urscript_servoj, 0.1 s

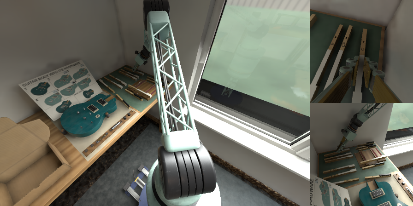R joints 45 61 73 -121 -33 82, 912 -670 893, 62 3 -79, 8 -100 2, 14. Torso joints 146. Base. Camera 29 145 1577, 42 -56 -72, -80 -60 0
servoj([0.7903, 1.0574, 1.2818, -2.1189, -0.5686, 1.4357])
rq_move(235)
set_torso([0.146])
set_base([0.000, 0.000, 0.0000])

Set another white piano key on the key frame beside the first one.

servoj([0.7909, 1.0226, 1.2966, -2.1458, -0.5790, 1.4666])
rq_move(255)
set_base([0.000, 0.000, -0.0002])
